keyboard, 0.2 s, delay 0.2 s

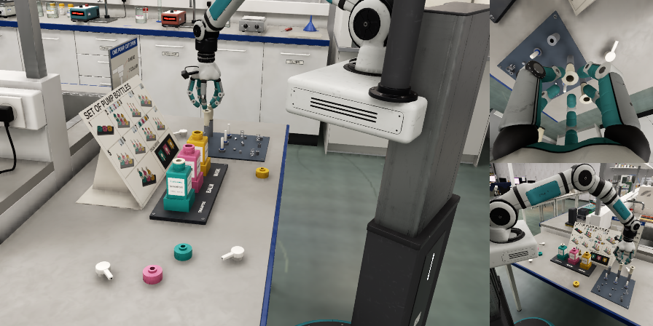R -119 480 1546, 0 100 0, 9 0 100, 44, tips 0 -30 146, 28 -10 147, 18 25 147, -17 24 147, -28 -9 146. Base. Camera 633, 2 42 91, 100 -4 0

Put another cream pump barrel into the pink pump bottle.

> f18
